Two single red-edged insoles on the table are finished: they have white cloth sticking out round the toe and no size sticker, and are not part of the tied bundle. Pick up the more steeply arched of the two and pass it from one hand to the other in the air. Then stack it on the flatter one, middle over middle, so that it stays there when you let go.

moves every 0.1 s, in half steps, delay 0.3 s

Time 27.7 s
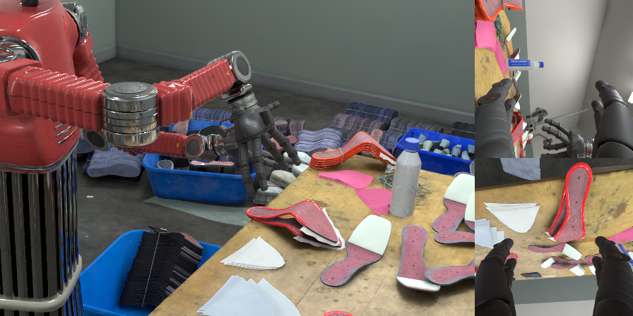C522 R530662638545586476551497586126t518426647i518574647m482574647r482426647e461611582 L538669714582463457468407520126t518574647i518426647m482426647r482574647e419697781

hold
hold
hold
hold
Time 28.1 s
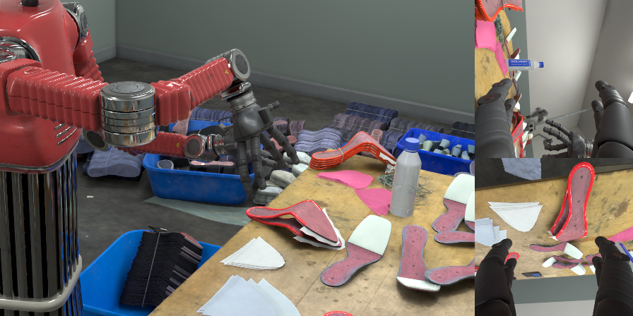C522 R530661638545586476551497586126t518426647i518574647m482574647r482426647e461611582 L538669714582463457469407520126t518574647i518426647m482426647r482574647e419698781

hold
hold
hold
hold
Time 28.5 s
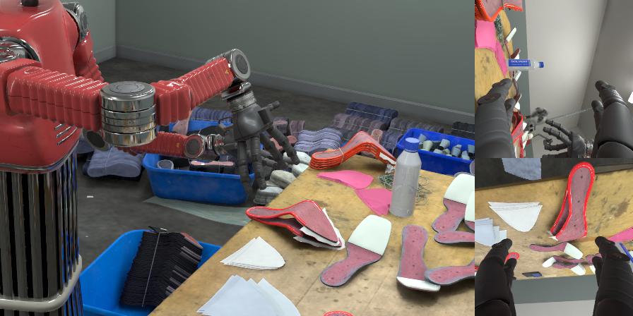C522 R530661638545586476551497586126t518426647i518574647m482574647r482426647e461611582 L538669714582463457469407520126t518574647i518426647m482426647r482574647e419698781

done
